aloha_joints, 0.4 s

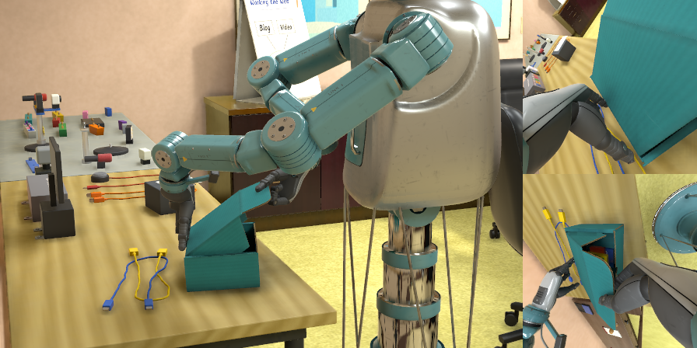R joints 71 26 -128 129 -17 -67 -84, 338 8 961, 70 71 2, 3 0 -100, 0, tips 17 39 124, 17 52 124, 6 44 65. L joints 55 9 -58 56 64 -72 -57, 511 63 866, 3 25 -97, 1 97 25, 64, tips 15 7 124, 14 -101 125, 6 -44 74. Torso joints 397. Base. Camera 410 1787 1416, -4 -97 -23, -100 5 -2
[0.967, 0.160, -1.016, 0.971, 1.117, -1.256, -1.002, 0.67, 0.015, 0.007, 0.124, 0.014, -0.101, 0.125, 0.006, -0.044, 0.074, 1.245, 0.456, -2.236, 2.256, -0.296, -1.166, -1.467, 0.00, 0.017, 0.039, 0.124, 0.017, 0.052, 0.124, 0.006, 0.044, 0.065, 0.397, 0.000, 0.000, 0.000]

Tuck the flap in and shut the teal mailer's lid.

[0.967, 0.158, -1.016, 0.969, 1.120, -1.259, -1.007, 0.67, 0.015, 0.006, 0.124, 0.017, -0.100, 0.125, 0.006, -0.044, 0.073, 1.193, 0.425, -2.224, 2.196, -0.402, -1.272, -1.467, 0.00, 0.018, 0.068, 0.110, 0.022, 0.027, 0.111, 0.006, 0.045, 0.062, 0.397, 0.000, 0.000, 0.000]
